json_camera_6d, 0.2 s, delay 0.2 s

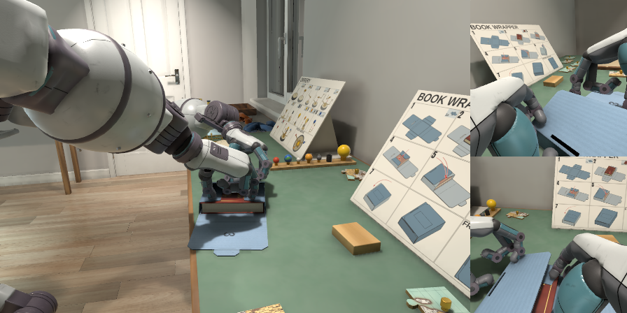R -9 84 751, 6 71 70, 100 0 -8, 41, tips 23 13 154, 22 105 154, 8 43 95. L 31 72 856, -4 97 -25, -80 12 58, 26, tips 24 -26 133, 25 -89 134, 8 -54 93. Base. Camera 1145, -3 -96 -28
{"right": {"position": [-0.009, 0.084, 0.751], "rotation": [0.053, -0.703, 0.709, 0.997, -0.003, -0.078], "gripper": 0.041, "thumb": [0.023, 0.013, 0.154], "index": [0.022, 0.105, 0.154], "middle": [0.008, 0.043, 0.095]}, "left": {"position": [0.031, 0.072, 0.856], "rotation": [-0.595, -0.221, -0.773, -0.803, 0.119, 0.584], "gripper": 0.026, "thumb": [0.024, -0.026, 0.133], "index": [0.025, -0.089, 0.134], "middle": [0.008, -0.054, 0.093]}, "base": [0.000, 0.000, 0.000]}

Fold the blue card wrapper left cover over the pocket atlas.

{"right": {"position": [-0.010, 0.093, 0.755], "rotation": [0.056, -0.701, 0.711, 0.997, 0.003, -0.076], "gripper": 0.041, "thumb": [0.021, 0.013, 0.154], "index": [0.021, 0.106, 0.154], "middle": [0.008, 0.043, 0.095]}, "left": {"position": [0.032, 0.081, 0.856], "rotation": [-0.597, -0.226, -0.770, -0.801, 0.110, 0.589], "gripper": 0.028, "thumb": [0.024, -0.026, 0.133], "index": [0.024, -0.094, 0.137], "middle": [0.008, -0.054, 0.094]}, "base": [0.000, 0.000, 0.000]}
